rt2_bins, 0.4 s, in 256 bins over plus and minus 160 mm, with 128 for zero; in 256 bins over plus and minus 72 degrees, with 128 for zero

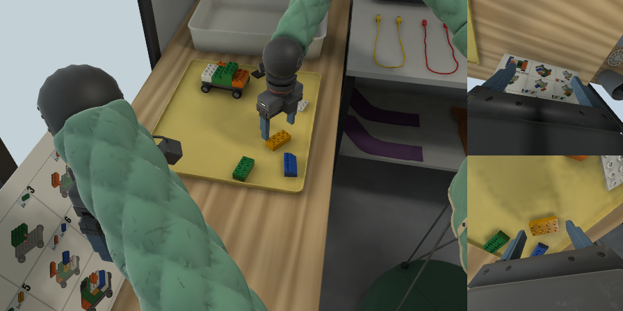R 601 -158 55, 0 -1 -100, -63 -78 1, 79. L 774 323 288, 0 0 -100, 0 100 0, 110. Camera 539 631 780, 15 -67 -73, -98 -20 -3

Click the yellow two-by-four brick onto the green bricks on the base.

0 126 131 126 128 128 128 71 128 128 128 128 128 128 0
